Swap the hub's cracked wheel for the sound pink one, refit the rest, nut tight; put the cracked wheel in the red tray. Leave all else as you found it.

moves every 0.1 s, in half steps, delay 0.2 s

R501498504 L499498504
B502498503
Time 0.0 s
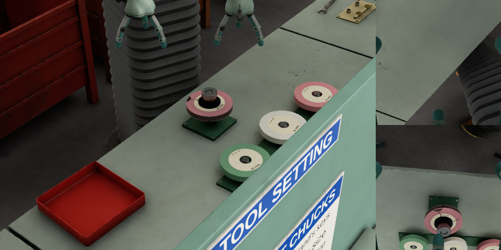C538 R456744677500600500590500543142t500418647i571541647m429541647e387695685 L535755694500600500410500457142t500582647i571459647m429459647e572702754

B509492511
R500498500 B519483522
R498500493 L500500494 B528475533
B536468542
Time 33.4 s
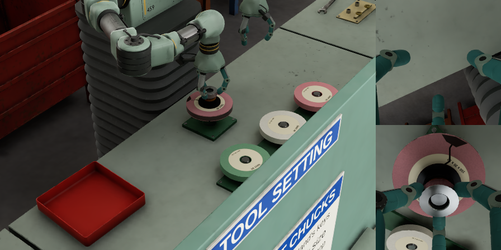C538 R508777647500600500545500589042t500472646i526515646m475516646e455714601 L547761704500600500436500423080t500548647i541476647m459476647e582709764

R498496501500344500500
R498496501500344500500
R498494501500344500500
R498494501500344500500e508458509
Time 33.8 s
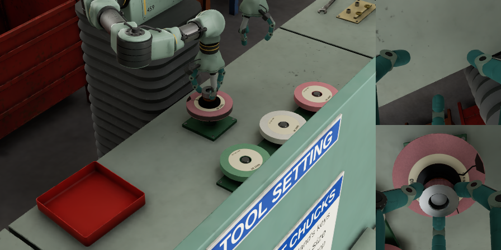C538 R508777647500600500468500595042t500472646i526515646m475515646e456708602 L547761704500600500436500423080t500548647i541476647m459476647e582709764

R498494501500344500500
R498494501500344500500
R498494501501344498500
R498496501501342498500
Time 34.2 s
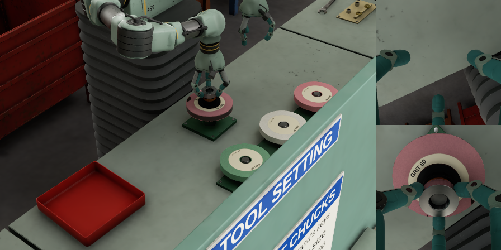C538 R508777647500600500407500537042t500472646i526515646m475515646e457702603 L547761704500600500436500423080t500548647i541476647m459476647e582709764

R496496499500342500500
R498496499500342500500
R498494499500344500500
R498494499500344500500
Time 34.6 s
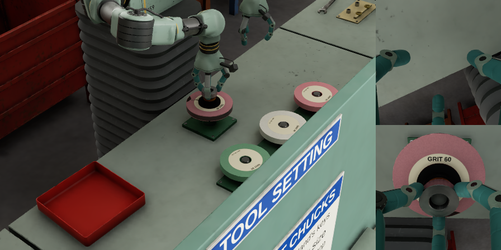C538 R508777647500600500412500453042t500471646i525515646m475515646e457696604 L547761704500600500436500423080t500548647i541476647m459476647e582709764

R498494499500344500500
R498496499500344500500e509466513
R498496499500344500500
R498494499501344498500
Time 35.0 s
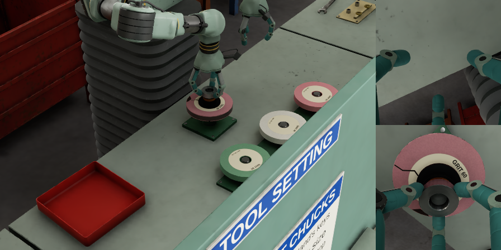C538 R508777647500600500478500402042t500471646i525515646m475515646e458692605 L547761704500600500436500423080t500548647i541476647m459476647e582709764

R498492499501344498500
R500490500500348500500
R500488500500368500500
R499486502500394500500
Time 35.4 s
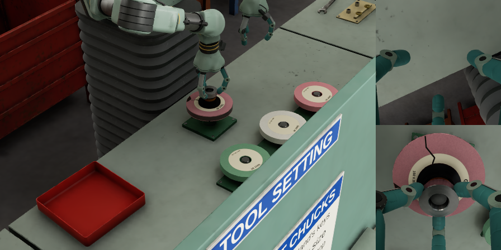C538 R508777647500600500559500420042t500471646i526515646m475515646e459687607 L547761704500600500436500423080t500548647i541476647m459476647e582709764

R498490501500432500500
hold
hold
R498498501
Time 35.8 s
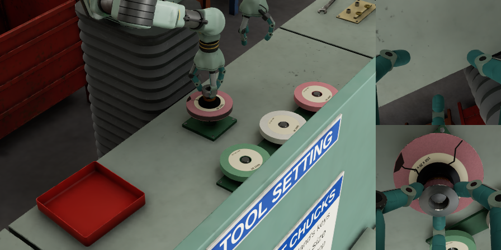C538 R508775647500600500596500471042t500472646i526515646m475516646e459684608 L547761704500600500436500423080t500548647i541476647m459476647e582709764

hold
hold
R498486501t500530485i465479476m535477476 L498498501t500495500i496503500m504503500
R496472501 L495504496
R493454494500508500500 L483520480t500495500i496503500m504503500
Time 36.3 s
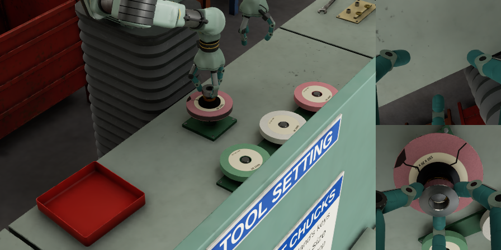C538 R508775647500600500597500477042t500472646i526515646m475516646e459684608 L547761704500600500436500423079t500548647i541476647m459476647e582709764

R484444485500520500500 L468538459t500497499i495502499m505502499
R464452460500548500500 L448542430t500490498i487507497m513507497
R443470433500572500500 L431536404t500497500i495502499m505502499
R421490408500586500500 L417522386t500501501i502499501m498499501
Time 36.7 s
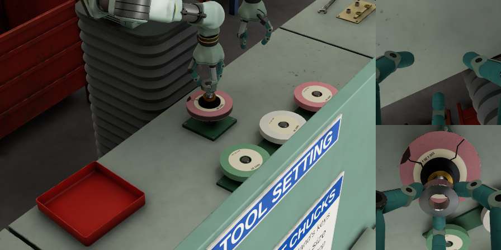C538 R507769646500600500596500471042t500471646i526515646m475515646e456680608 L545765701500600500436500423067t500542646i536479646m464479646e582711761

R411508394500582500500 L411510378
R404536388500562500500e371550457 L411502378i505497501m495497501e443512354
R404564388500536500500e373582458 L411498379e435510362
R404592388e374604462 L412498382e428508370
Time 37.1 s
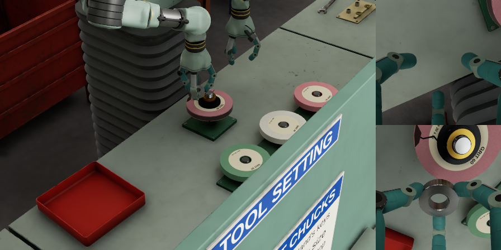C538 R495768631500600500574500433042t500471646i526515646m475515646e440681603 L533769683500600501436500423065t500541647i535480647m465480647e578714740

R404610388498506499500e381616473 L415496381e420502376
R407618391e396604486 L418498384
R415620401e416594494 L422496389
R433612424e444580498 L435498412
